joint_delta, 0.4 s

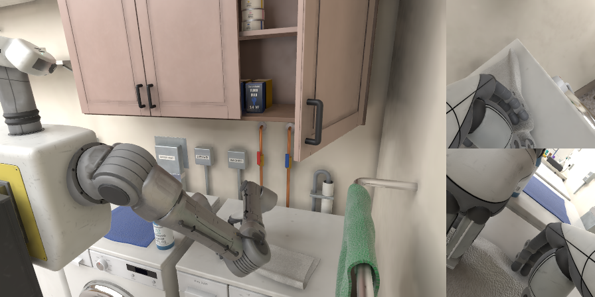R joints 24 35 -19 84 76 -82 -69, 590 -283 21, 0 4 -100, 6 100 4, 40, tips 12 11 134, 25 67 136, 7 69 135, -11 70 131. L joints 74 -1 -110 75 53 -18 30, 469 -282 20, 0 -3 -100, -4 100 -3, 29, tips 15 -28 133, 25 -71 135, 6 -75 135, -11 -71 132. Torso joints 888. Camera -328 -644 754, 87 38 -32, 39 -92 -5

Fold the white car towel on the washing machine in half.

R499492501492506506493478t501505500i499489499m500492500r500492500 L482515507511477497506488t500495501i500509501m501507500r500509499 T499
